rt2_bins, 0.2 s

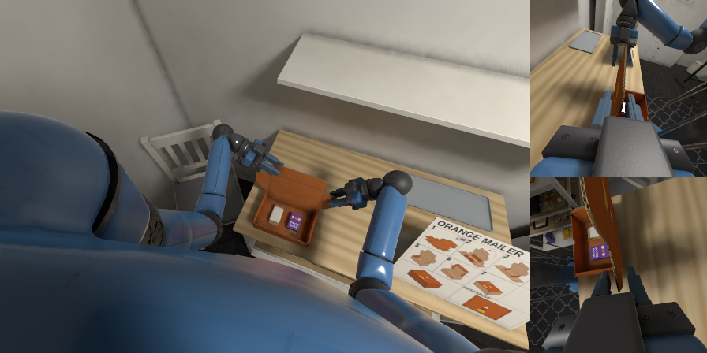R 473 -94 176, -10 57 -81, 99 3 -10, 33. L 478 131 250, -3 -93 -37, -100 0 9, 27. Base. Camera 93 24 897, 45 18 -87, 37 -93 0

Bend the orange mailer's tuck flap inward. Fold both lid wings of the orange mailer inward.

0 128 128 128 128 128 128 249 128 128 128 128 128 128 254 128 128 128
